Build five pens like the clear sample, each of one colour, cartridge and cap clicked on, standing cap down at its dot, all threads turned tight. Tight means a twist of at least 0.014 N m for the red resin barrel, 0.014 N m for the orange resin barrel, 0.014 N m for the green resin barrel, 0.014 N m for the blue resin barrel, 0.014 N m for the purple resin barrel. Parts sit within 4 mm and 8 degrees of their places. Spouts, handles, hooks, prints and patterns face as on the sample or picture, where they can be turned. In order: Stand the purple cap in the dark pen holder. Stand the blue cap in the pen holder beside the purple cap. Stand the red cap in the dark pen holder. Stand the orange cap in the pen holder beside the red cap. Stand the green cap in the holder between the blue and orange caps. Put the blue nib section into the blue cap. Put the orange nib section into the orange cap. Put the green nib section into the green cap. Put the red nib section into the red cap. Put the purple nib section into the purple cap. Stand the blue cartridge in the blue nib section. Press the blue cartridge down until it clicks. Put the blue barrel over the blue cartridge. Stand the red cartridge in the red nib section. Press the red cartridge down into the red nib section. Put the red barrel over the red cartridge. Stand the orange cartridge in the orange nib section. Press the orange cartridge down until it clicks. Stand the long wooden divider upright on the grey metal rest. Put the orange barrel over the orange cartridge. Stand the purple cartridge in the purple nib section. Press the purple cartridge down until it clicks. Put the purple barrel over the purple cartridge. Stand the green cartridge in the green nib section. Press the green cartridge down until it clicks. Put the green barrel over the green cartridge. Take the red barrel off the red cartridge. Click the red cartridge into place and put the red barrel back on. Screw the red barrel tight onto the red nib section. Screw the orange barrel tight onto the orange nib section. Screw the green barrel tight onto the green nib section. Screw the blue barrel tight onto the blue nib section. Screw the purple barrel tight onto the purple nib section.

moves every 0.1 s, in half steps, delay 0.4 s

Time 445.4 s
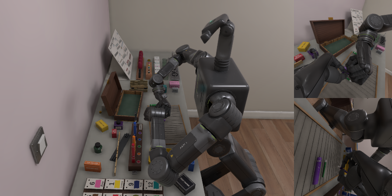C534 R522724537466576445582495443001t520535606i522557609m506546563r490542556l478541551e564665631 L518717534548571552579492439000t515463625i517448626m507455563r490457556l478459551e519696415

R503492503t499500500i499500500r500500502l500500502
R507482510i499500500
R513472518m500500501r500500502
R513472518r500500502l501500501
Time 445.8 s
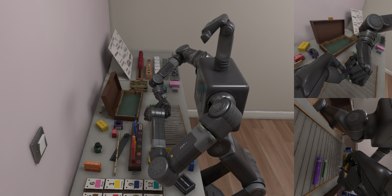C534 R522724537466577445582495443007t518531607i519562608m506543572r490540562l479539557e564665631 L518717534548571552579492439000t515463625i517448626m507455563r490457556l478459551e519696415

Rr500500502
R503494500l500500501
R500498497
hold
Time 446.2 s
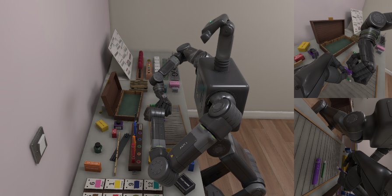C534 R524720540466577445582495442007t518531607i518563608m506543574r490540564l478539558e567660633 L518717534548571552579492439000t515463625i517448626m507455563r490457556l478459551e519696415

L500496497t504484494i501507497
L498482496t504483494i501509497e487484499
L493460493497500500500r500500499e477474500
L480432486490500507500t499493499i501504499m500500501r499500500e462454505
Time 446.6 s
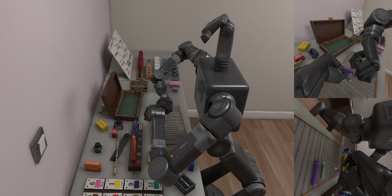C534 R524719541466577445582495443007t518531606i518563608m506543574r490540566l478539559e567660633 L518717534548571552579492439000t515463625i517448626m507455563r490457556l478459551e519696415

L468410478482498513500t499492498i501505498m500501503r500501502l501501502e448432511
L453402471472498523500t499490497i501508497m500501504r500501503
L441406466464496529500t500487495i502512495m500500502r500500501l500500501
L431422462454496536500t500487495i502513495m500499499r500499499l500499499
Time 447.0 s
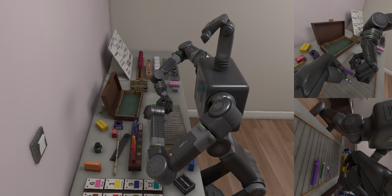C534 R524719540466576445582495443007t518531606i518563608m506543574r490540566l478539559e567660633 L517710532547573551579491440000t517460624i517450625m507455563r490457556l478459551e515691415

L426444459448494539500r500499498
L424476461447494541500t501488496m500499498l500499498
L428508462448494539500t500496499i501505499m500500498r500499498
L443546470458496532500t500497499m500501500r500500501l500500501
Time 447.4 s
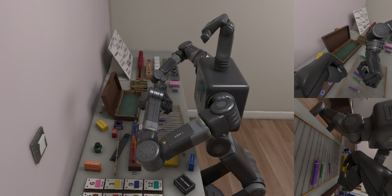C534 R524719540466576445582495443007t518531606i518563608m506543574r490540566l478539559e567660633 L505693526530590533582493444000t515458624i517448626m507456566r490458558l478459553e503671420

L458570477471498525500m500501502r500501502l501501502e496498518
L478574485483500514500m500501504r500502503l501501503e502518510
L491556492493500507500t500496498r500501502l501501502e503518506
L500532497i501505498
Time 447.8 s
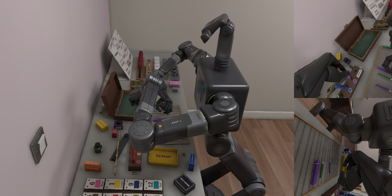C534 R524719541466577445582495443007t518531606i518563608m506543574r490540566l478539559e567660633 L490694517505600501586496449000t515458624i517447626m507455563r490457556l478458551e498658426

Lt500496498m500500501r500500501
hold
Li501504499
Lt500497499
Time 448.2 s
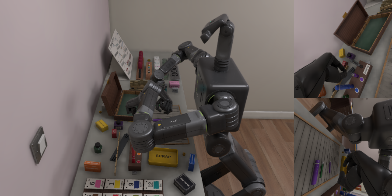C534 R524719540466577445582495443007t518531606i518563608m506543574r490540566l478539559e567660633 L487706515499600493586498449000t515459624i517448626m507456567r490458559l479459554e498661427

R501494496501504499500t500501500i500499500l501500500
R501486493504510493500t500504498i500496498m500500499r500500499l501500499
R501482487510520484500t500501499i500499499m500501500r500500501l501500500
R502488480514530474500t500504498i500496498m500500498r500500499l500500499 Ll500500501
R504498476516536469500t501507498i501494498m500500497r500500497l500500497
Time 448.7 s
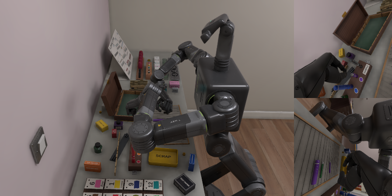C534 R524719540466577446581495442007t518532606i518562608m506543574r490540566l478539559e568660633 L487706515499600493586498449000t515459624i517448626m507456568r490458560l479460554e498661427

R504506476518540467500t501508497i501493497r500500497
R504510476518542467500t500498502i500502502m500500502r500500502l500500502
R504514476519542466500i499505503m500500502r500500502l500500502
R502518474518542464500m500500502r500500502e467520488
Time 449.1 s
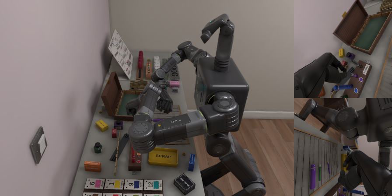C534 R525717538470586458568489428000t518536605i519558606m506543572r490540565l479539558e566661632 L487706515499600493586498449000t515459624i517448626m507456568r490458560l479460555e498661427

R502522474518542464500m500500501r500500501l500500501
R501528476518544464500
R502534474519544463500
R501538479518538467500 Li500503499
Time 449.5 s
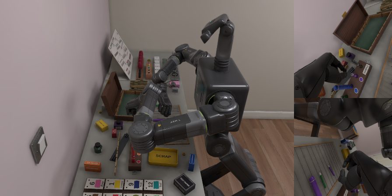C534 R526721534481595477543487411002t518535606i518560608m507543573r490540565l479539559e560665630 L487706515499600493586498449000t515459624i517448626m507456568r490458560l478460555e498661427

R501540482514530474500
R501532490508520486500
hold
hold
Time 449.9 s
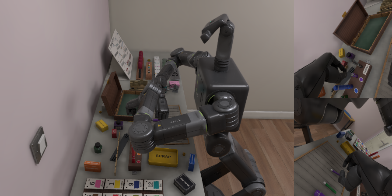C534 R527728530501600492513492401003t518534606i518561608m507543574r490540566l478539560e554671626 L487706515499600493586498449000t515459624i517448626m507456568r490458560l478460555e498661427

hold
R500498497
hold
R500510497501500499500
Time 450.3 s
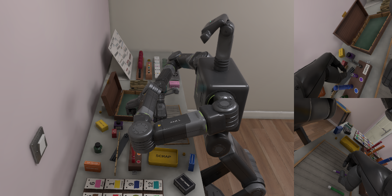C534 R527732529506600495504495400003t518534606i518561608m507543574r490540566l478539560e552674625 L487706516499600493586498449000t515459624i517447626m507456568r490458560l478460555e498661427

R503532497
R504544496
R503538497
R501522499
R501510499
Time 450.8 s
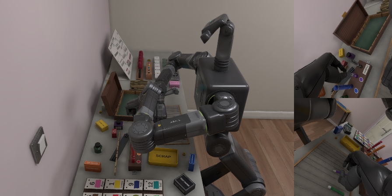C534 R527735529507600495504495400003t518534606i518561608m507543574r490540566l478539560e552675624 L487706515499600493586498449000t515459624i517447626m507456568r490458560l478460555e498661427

hold
hold
hold
hold
